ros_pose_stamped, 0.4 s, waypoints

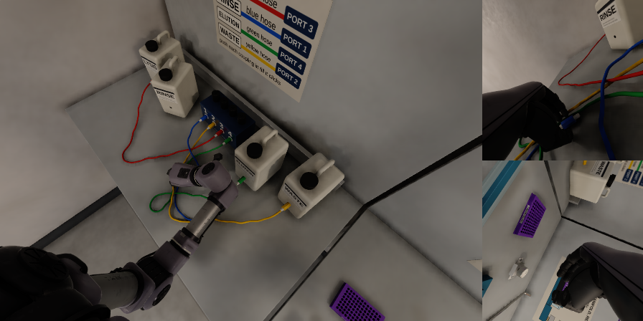R 238 -369 1029, 42 -85 -33, 88 47 -9, 24, tips 15 27 124, 22 66 125, 5 66 125, -11 40 66, -27 38 59. L 351 405 872, -4 26 -96, 33 -91 -26, 23, tips 15 -28 124, 22 -66 125, 5 -66 125, -11 -40 66, -27 -38 59. Base. Head 36 62. Camera 212 38 1621, 38 28 -88, 59 -81 0
right_pose: {position: {x: 0.2381, y: -0.3692, z: 1.0287}, orientation: {x: 0.396, y: 0.712, z: -0.329, w: 0.477}}
right_gripper: {position: 0.0237}
right_thumb: {thumb_x: 0.0152, thumb_y: 0.0273, thumb_z: 0.1240}
right_index: {index_x: 0.0222, index_y: 0.0660, index_z: 0.1253}
right_middle: {middle_x: 0.0050, middle_y: 0.0660, middle_z: 0.1251}
right_ring: {ring_x: -0.0113, ring_y: 0.0402, ring_z: 0.0656}
right_little: {little_x: -0.0271, little_y: 0.0377, little_z: 0.0591}
left_pose: {position: {x: 0.3513, y: 0.4046, z: 0.8719}, orientation: {x: -0.977, y: -0.168, z: -0.005, w: 0.134}}
left_gripper: {position: 0.0232}
left_thumb: {thumb_x: 0.0147, thumb_y: -0.0277, thumb_z: 0.1241}
left_index: {index_x: 0.0222, index_y: -0.0659, index_z: 0.1252}
left_middle: {middle_x: 0.0050, middle_y: -0.0659, middle_z: 0.1250}
left_ring: {ring_x: -0.0113, ring_y: -0.0398, ring_z: 0.0662}
left_little: {little_x: -0.0271, little_y: -0.0379, little_z: 0.0591}
base: {forward: 0.0000, left: 0.0000, turn_left: 0.000}
head: {pan: 0.629, tilt: 1.083}

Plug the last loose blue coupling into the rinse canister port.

right_pose: {position: {x: 0.2382, y: -0.3697, z: 1.0284}, orientation: {x: 0.397, y: 0.712, z: -0.329, w: 0.477}}
right_gripper: {position: 0.0245}
right_index: {index_x: 0.0221, index_y: 0.0657, index_z: 0.1253}
right_middle: {middle_x: 0.0050, middle_y: 0.0659, middle_z: 0.1249}
right_ring: {ring_x: -0.0114, ring_y: 0.0402, ring_z: 0.0657}
right_little: {little_x: -0.0271, little_y: 0.0377, little_z: 0.0590}
left_pose: {position: {x: 0.3509, y: 0.4048, z: 0.8711}, orientation: {x: -0.978, y: -0.163, z: -0.006, w: 0.130}}
left_gripper: {position: 0.0235}
left_thumb: {thumb_x: 0.0148, thumb_y: -0.0275, thumb_z: 0.1241}
left_index: {index_x: 0.0221, index_y: -0.0663, index_z: 0.1253}
left_middle: {middle_x: 0.0050, middle_y: -0.0659, middle_z: 0.1249}
left_ring: {ring_x: -0.0115, ring_y: -0.0396, ring_z: 0.0657}
left_little: {little_x: -0.0274, little_y: -0.0378, little_z: 0.0592}
base: {forward: -0.0001, left: 0.0000, turn_left: -0.001}
head: {pan: 0.626, tilt: 1.083}
